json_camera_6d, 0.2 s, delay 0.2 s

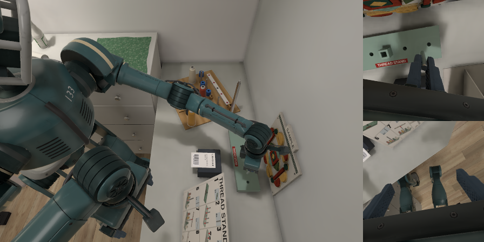R -106 194 460, 4 57 82, -41 76 -51, 110. L 261 170 746, 18 61 77, -39 76 -52, 9. Base. Camera 858, -4 -57 -82
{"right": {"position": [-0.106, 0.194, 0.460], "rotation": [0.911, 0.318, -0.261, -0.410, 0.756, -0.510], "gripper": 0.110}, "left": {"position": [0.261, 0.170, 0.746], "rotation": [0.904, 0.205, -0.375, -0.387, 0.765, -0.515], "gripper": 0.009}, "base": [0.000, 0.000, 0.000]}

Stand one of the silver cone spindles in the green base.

{"right": {"position": [-0.106, 0.193, 0.460], "rotation": [0.911, 0.318, -0.261, -0.410, 0.757, -0.509], "gripper": 0.110}, "left": {"position": [0.272, 0.196, 0.747], "rotation": [0.895, 0.211, -0.393, -0.403, 0.761, -0.509], "gripper": 0.007}, "base": [0.000, 0.000, 0.000]}
